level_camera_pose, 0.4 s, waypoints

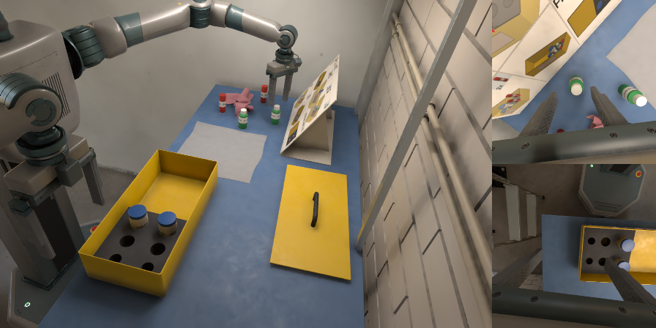R -295 510 421, 0 100 0, 32 0 95, 128. L 176 658 1234, 0 100 0, -79 0 -61, 68. Base. Camera 765, 4 63 77, 100 -6 0
R426628355500600500532500595128 L544665558500600500421500439068 B500500500

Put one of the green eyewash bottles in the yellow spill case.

L543672556500600500420500439068
